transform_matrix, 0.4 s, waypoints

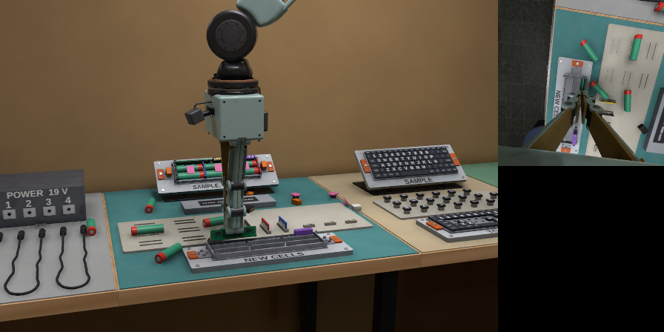R 812 -263 62, 0 0 -100, 1 -100 0, 2. Base. Camera 1064 738 421, -26 -93 -24, -96 27 0
matrix: 1.000 0.012 0.004 0.812 0.012 -1.000 -0.002 -0.263 0.004 0.002 -1.000 0.062; gripper: 0.002
base: 0.000 0.000 0.000

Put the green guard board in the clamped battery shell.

matrix: 1.000 0.013 0.004 0.812 0.013 -1.000 -0.002 -0.263 0.004 0.002 -1.000 0.057; gripper: 0.000
